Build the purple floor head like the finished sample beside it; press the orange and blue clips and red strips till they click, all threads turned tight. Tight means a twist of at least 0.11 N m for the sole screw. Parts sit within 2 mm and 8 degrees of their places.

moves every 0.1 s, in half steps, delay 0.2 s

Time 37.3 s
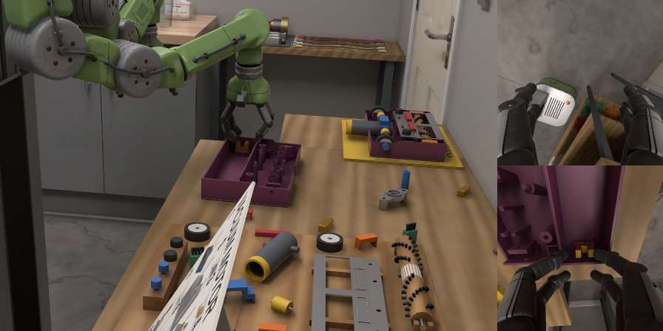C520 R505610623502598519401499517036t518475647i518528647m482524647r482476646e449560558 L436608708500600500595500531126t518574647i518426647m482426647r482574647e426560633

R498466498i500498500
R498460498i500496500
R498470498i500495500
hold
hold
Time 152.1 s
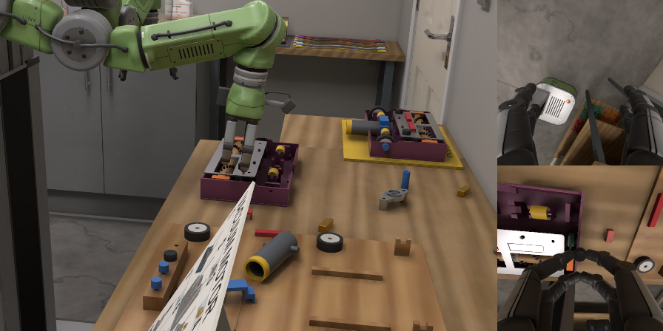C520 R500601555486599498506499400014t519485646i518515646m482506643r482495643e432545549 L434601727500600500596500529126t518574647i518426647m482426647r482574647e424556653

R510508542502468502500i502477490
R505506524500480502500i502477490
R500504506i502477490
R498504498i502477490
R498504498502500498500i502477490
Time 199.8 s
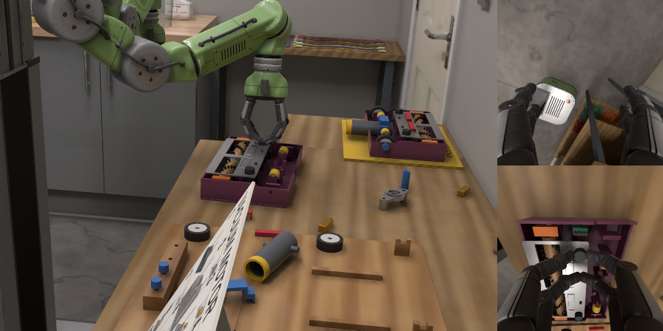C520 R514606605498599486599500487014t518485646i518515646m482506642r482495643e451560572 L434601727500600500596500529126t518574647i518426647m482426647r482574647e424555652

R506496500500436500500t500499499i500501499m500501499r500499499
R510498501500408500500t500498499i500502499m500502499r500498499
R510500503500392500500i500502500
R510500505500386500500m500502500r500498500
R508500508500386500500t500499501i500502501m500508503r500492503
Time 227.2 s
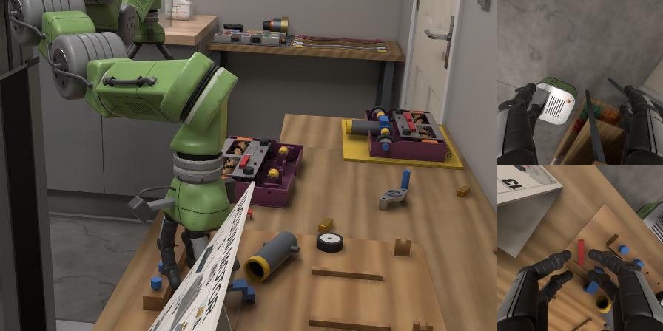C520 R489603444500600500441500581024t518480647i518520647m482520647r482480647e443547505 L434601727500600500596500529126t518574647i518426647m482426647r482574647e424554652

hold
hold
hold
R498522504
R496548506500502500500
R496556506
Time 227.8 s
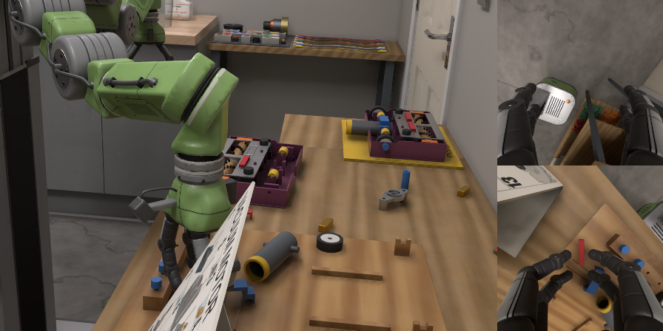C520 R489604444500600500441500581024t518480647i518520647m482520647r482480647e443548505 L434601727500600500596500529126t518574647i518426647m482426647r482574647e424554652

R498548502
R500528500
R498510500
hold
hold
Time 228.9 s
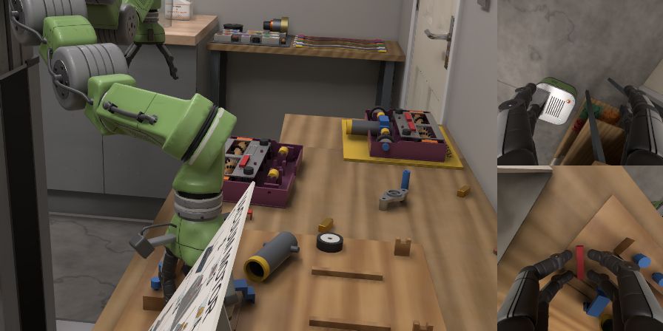C520 R489616445500600500441500581018t518483647i518517647m482516647r482483647e443551506 L434601727500600500596500529126t518574647i518426647m482426647r482574647e424554652

Rt500505500i500494500m500494500r500506500
Rt500505500i500494499m500499499r500501499
Rt500503498i500494497m500493497r500507497
Rt500508496i500487494m500485493r500514493
Rt500513493i500480490m500479490r500521490
Rt500511495i500484492m500482492r500518492
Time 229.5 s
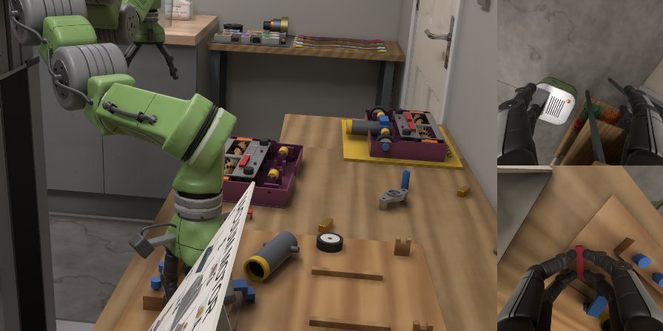C520 R489616445500600500441500581006t518488646i518511647m482511647r482488647e443551506 L434601727500600500596500529126t518574647i518426647m482426647r482574647e424554652

Rt500506498i500491496m500490496r500510496
R498500502t500501500i500496498m500494497r500507497
R498482502i500494498m500493497r500508497
R498460500t500502499i500493497m500491496r500510496
R498446500t500504498i500492496m500490495r500511495
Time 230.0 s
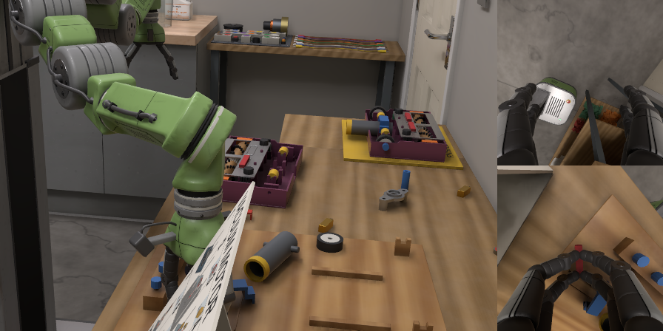C520 R489614445500600500441500581000t518493645i518506645m482507645r482491646e443551506 L434601727500600500596500529126t518574647i518426647m482426647r482574647e424554652

R498444502i500491496m500489495r500513495
R501448512500498500500t500505497i500490494m500488494r500514493
R501458528500496500500t500506497i500488494m500487494r500515493
R508476568500490502500t500507497i500487494m500486493r500517492
R512492606500484502500t500508496i500486493m500485492r500518491
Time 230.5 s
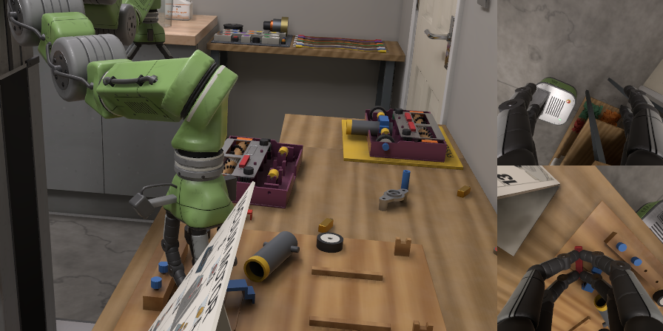C520 R489601447501600500440501580000t518492645i518506645m482506645r482491646e442548508 L434601727500600500596500529126t518574647i518426647m482426647r482574647e424554652

R515498629500482500500t500509496m500484492
R515498635502482500500
R515500637502480500500
R517500635502480500500
R521502635502480502500
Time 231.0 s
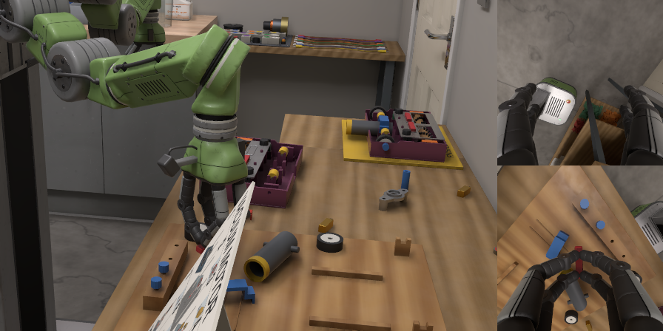C520 R493600480500600499428501569000t518493645i518506645m482506645r482491646e435554528 L434601727500600500596500529126t518574647i518426647m482426647r482574647e424554652

R525502633502480502500
R533502632504482500500
R539500630502482500500
R529500633502480500500
R515500633502480500500
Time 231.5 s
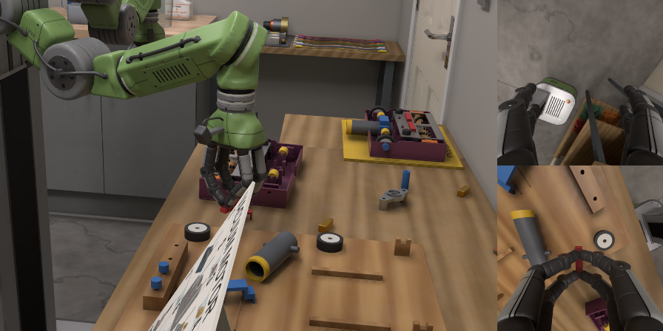C520 R501600515500600499417500556000t518493645i518506645m482506645r482491646e431556540 L434601727500600500596500529126t518574647i518426647m482426647r482574647e424554652

R501500634502482500500
R493502637504482500500
R499500636504482500500
R507500636502480500500
R513502635502480500500
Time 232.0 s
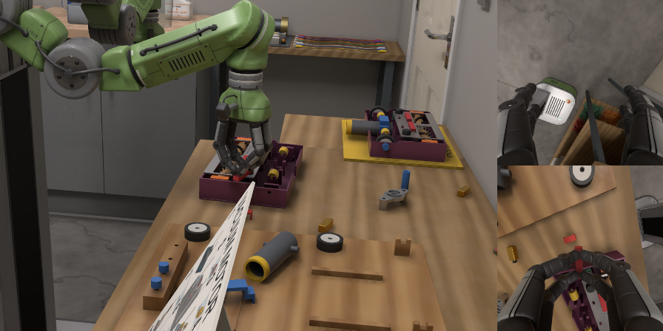C520 R502600552500600499409500540000t518493645i518506645m482506645r482491646e429558548 L434601727500600500596500529126t518574647i518426647m482426647r482574647e424554652

R517502635502482500500
R517500635502482500500
R515500627502482500500
R512504604504484500500
R508506572504488500500
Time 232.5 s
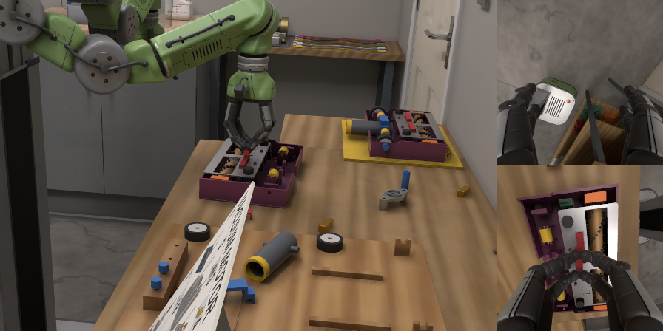C520 R506600587499600498403500524000t518493645i518506645m482506645r482491646e438557558 L434601727500600500596500529126t518574647i518426647m482426647r482574647e424554652

R504504536
R501502510502498498500
hold
hold
hold
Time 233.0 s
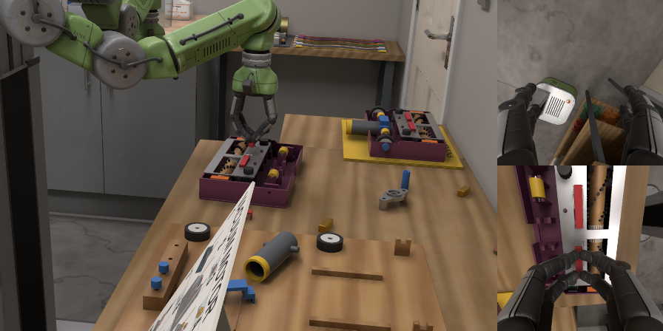C520 R508601597500600500402500518000t518493645i518506645m482506645r482491646e442557562 L434601727500600500596500529126t518574647i518426647m482426647r482574647e424554652

hold
hold
hold
R498498496
hold
hold
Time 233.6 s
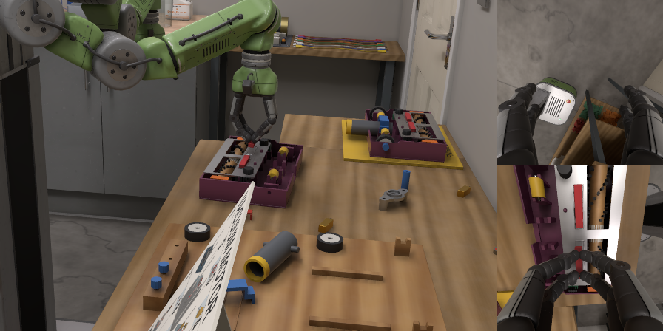C520 R508601597500600500402500518000t518493645i518506645m482506645r482491646e442557562 L434601727500600500596500529126t518574647i518426647m482426647r482574647e424554652

hold
R494512496500502498500
R492522494500502496500
R494518496
R496504498500500498500
R498498498
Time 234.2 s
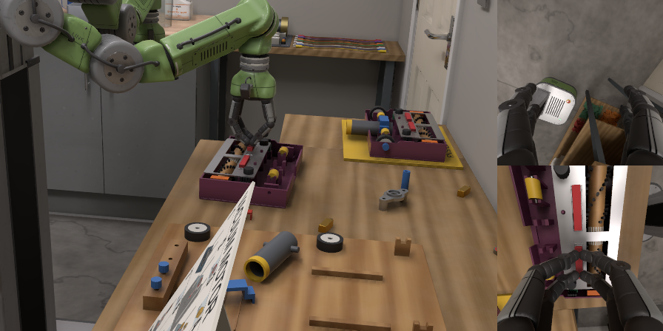C520 R507604597501600500402501519000t518493645i518506645m482506645r482491646e440559561 L434601727500600500596500529126t518574647i518426647m482426647r482574647e424554652

hold
hold
hold
R498500498
hold
R498504498
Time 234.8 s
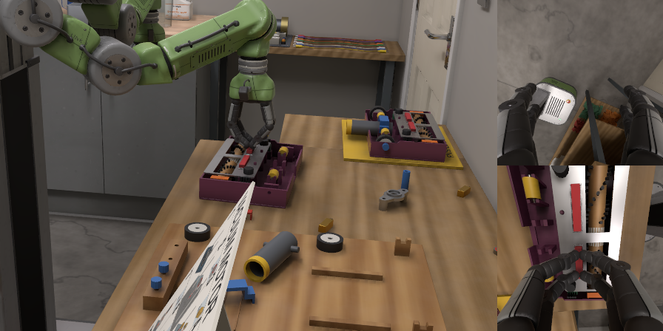C520 R507605597502600499402502519000t518493645i518506645m482506645r482491646e440559561 L434601727500600500596500529126t518574647i518426647m482426647r482574647e424554652

R498512498
R498520498
R498528496
R498534496
R498536496
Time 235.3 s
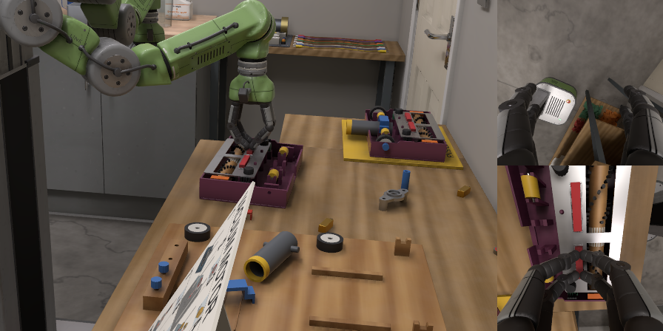C520 R507605597503600500402503519000t519493645i518507645m482507645r482491646e439560561 L434601727500600500596500529126t518574647i518426647m482426647r482574647e424554652

R498540496
hold
R498536496
R498526496
R498512496
R498502496
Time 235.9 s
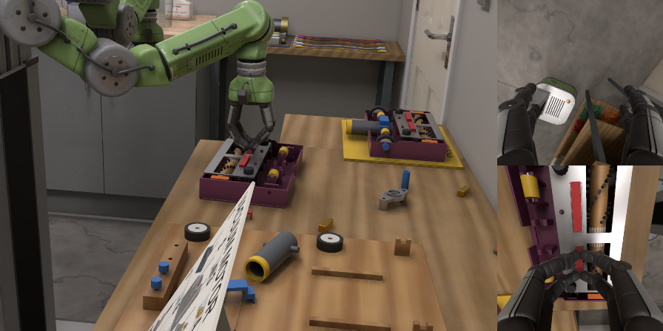C520 R507605597504600501402503519000t519493644i518507644m482507645r482491645e439560561 L433601727500600500596500529126t518574647i518426647m482426647r482574647e424555652

R498496498
R498494498
Ri500485492
hold
hold
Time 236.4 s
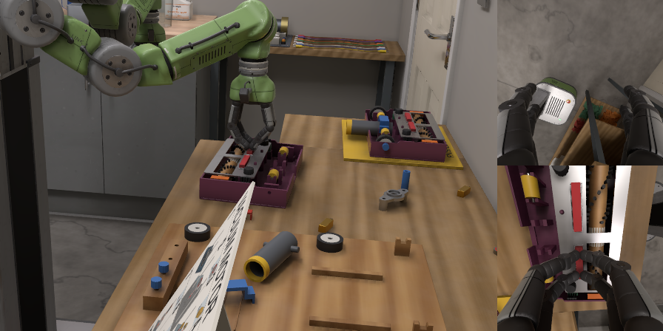C520 R507605597502600500402502519000t518493645i518507645m482507645r482491646e440560561 L434601727500600500596500529126t518574647i518426647m482426647r482574647e424554652

R498498498t500508496
Rt500504497i500490495m500489494r500513494
R498500498t500498500i500499499m500499498r500503498
Rt500494502i500506502m500506501r500496501
Rt500494502i500507502m500507501r500495501
R498498498i500507502m500507502
R498490498m500503501
R496482498i500501500r500499500
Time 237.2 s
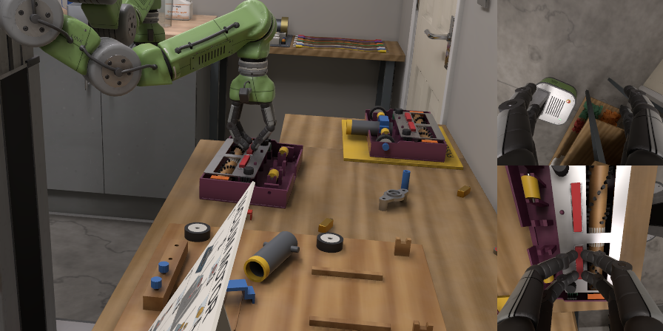C520 R507605596502600500402502519007t518488646i518511646m482511646r482488646e440559561 L434601727500600500596500529126t518574647i518426647m482426647r482574647e424554652

R496468498
R498460498
R500470498
hold
hold
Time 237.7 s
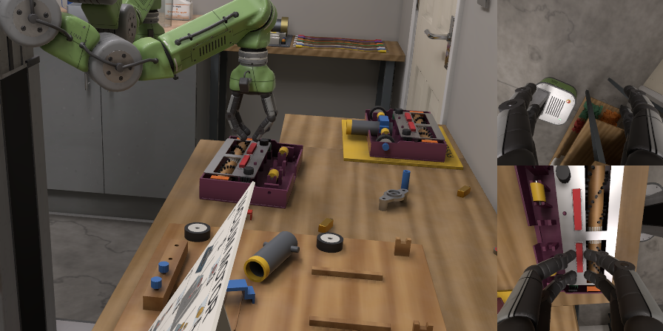C520 R507598596502600500402502519010t518487646i518513647m482513647r482486646e440556562 L434601727500600500596500529126t518574647i518426647m482426647r482574647e424554652

hold
R498500464500502500500t500494500i500506500m500506500r500494500
R498500428500506500500t500488500i500511500m500511500r500489500
R500502394500508500500t500484500i500516500m500516500r500484500
R503504374500508500500t500485500i500515500m500515500r500485500
